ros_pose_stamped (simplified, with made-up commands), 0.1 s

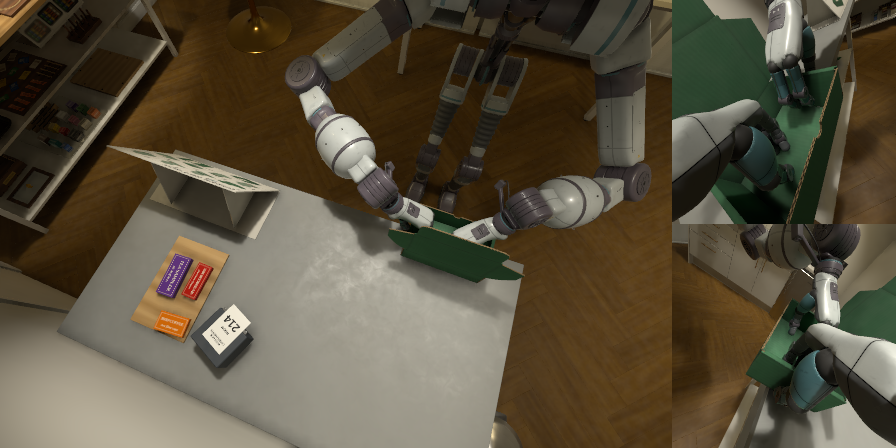R 638 -79 882, 1 5 -100, 2 100 5, 23, tips 22 38 152, 30 81 154, 6 81 153. L 645 69 873, 0 0 -100, -70 71 0, 25, tips 21 -35 152, 29 -78 154, 6 -82 154. Base. Camera 1076 -120 1893, -34 -18 -93, -36 93 -5
right_pose: {position: {x: 0.6377, y: -0.0785, z: 0.8817}, orientation: {x: 0.009, y: 1.000, z: 0.026, w: 0.002}}
right_gripper: {position: 0.0227}
right_thumb: {thumb_x: 0.0220, thumb_y: 0.0379, thumb_z: 0.1517}
right_index: {index_x: 0.0302, index_y: 0.0808, index_z: 0.1538}
right_middle: {middle_x: 0.0059, middle_y: 0.0813, middle_z: 0.1532}
left_pose: {position: {x: 0.6446, y: 0.0691, z: 0.8725}, orientation: {x: 0.379, y: -0.926, z: 0.001, w: 0.002}}
left_gripper: {position: 0.0249}
left_thumb: {thumb_x: 0.0206, thumb_y: -0.0347, thumb_z: 0.1523}
left_index: {index_x: 0.0295, index_y: -0.0783, index_z: 0.1539}
left_middle: {middle_x: 0.0055, middle_y: -0.0817, middle_z: 0.1539}
base: {forward: 0.0000, left: 0.0000, turn_left: 0.000}

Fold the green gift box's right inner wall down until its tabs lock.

right_pose: {position: {x: 0.6392, y: -0.0813, z: 0.8744}, orientation: {x: 0.008, y: 1.000, z: 0.025, w: 0.001}}
right_gripper: {position: 0.0229}
right_thumb: {thumb_x: 0.0220, thumb_y: 0.0375, thumb_z: 0.1519}
right_index: {index_x: 0.0302, index_y: 0.0804, index_z: 0.1540}
right_middle: {middle_x: 0.0060, middle_y: 0.0814, middle_z: 0.1536}
left_pose: {position: {x: 0.6453, y: 0.0688, z: 0.8625}, orientation: {x: 0.378, y: -0.926, z: 0.000, w: 0.002}}
left_gripper: {position: 0.0244}
left_thumb: {thumb_x: 0.0216, thumb_y: -0.0362, thumb_z: 0.1524}
left_index: {index_x: 0.0295, index_y: -0.0811, index_z: 0.1548}
left_middle: {middle_x: 0.0055, middle_y: -0.0818, middle_z: 0.1539}
